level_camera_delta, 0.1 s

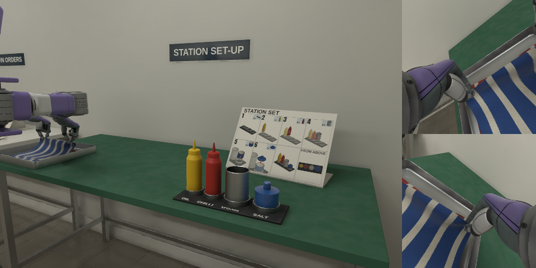R -674 326 1431, 0 100 -1, 46 1 89, 0, tips 15 39 123, 17 54 124, 7 45 63, -10 43 56. L -864 326 1530, 0 100 -1, -46 -1 -89, 0, tips 16 -39 123, 17 -54 124, 7 -45 63, -11 -43 56. Base. Camera 402, 0 19 98, 100 0 0

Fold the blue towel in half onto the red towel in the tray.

R513526525501500500500t501510497i501493497m500500501r500500500 L513527525501500500500t500492498i501508497m500500500r500500500 B500500500
